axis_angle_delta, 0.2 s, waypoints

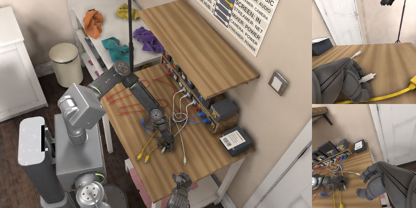R 428 -125 192, -21 86 -47, 91 0 -41, 23, tips 12 22 105, 20 57 105, 5 57 106, -8 34 56, -18 33 50. L 441 113 -2, -33 -38 -87, -76 65 0, 11, tips 15 -22 90, 15 -56 91, 5 -36 62, -8 -34 56, -19 -34 49. Base. Camera 160 -640 1395, 17 60 -78, 97 -23 4

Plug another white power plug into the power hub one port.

right position: 0.1 0.0 0.0; rotation: -0.30 -0.08 -0.95 0.4; gripper: 2.3; thumb: 0.0 0.0 0.0; index: 0.0 -0.1 0.0; ring: 0.0 0.0 0.0; little: 0.0 0.0 0.0
left position: -0.1 0.0 -0.1; rotation: 0.02 -0.01 1.00 0.9; gripper: 0.5; thumb: 0.0 -0.4 0.1; index: 0.0 0.4 0.1; middle: 0.0 0.0 0.0; ring: 0.0 0.0 0.0; little: 0.1 0.1 0.1
base: 0.0 0.0 0.0
